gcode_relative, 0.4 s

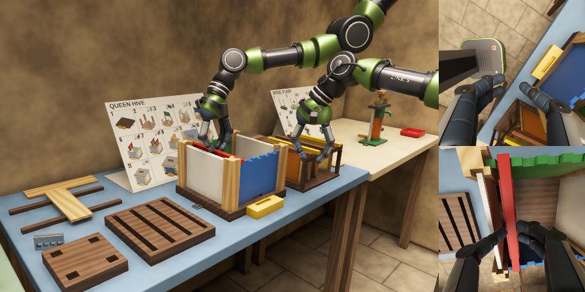R 647 44 173, -4 -7 -100, -55 -83 8, 15, tips 0 -17 145, 12 16 146, -12 16 146. L 380 52 178, -6 5 -100, 99 -13 -6, 24, tips 0 21 145, 12 -20 147, -12 -20 147. Base. Camera 426 930 455, 22 -93 -29, -97 -24 3

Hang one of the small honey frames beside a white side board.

T1 G91 G1 X-30.7 Y-42.8 Z23.0 A0.0 B-0.1 C0.3 S22.5
T1 M100 (thumb) 0.0 -2.3 0.0
T1 M100 (index) 0.0 1.6 0.1
T1 M100 (middle) 0.0 1.6 0.1
T2 G91 G1 X0.0 Y0.0 Z0.0 A0.0 B0.0 C0.0 S24.0
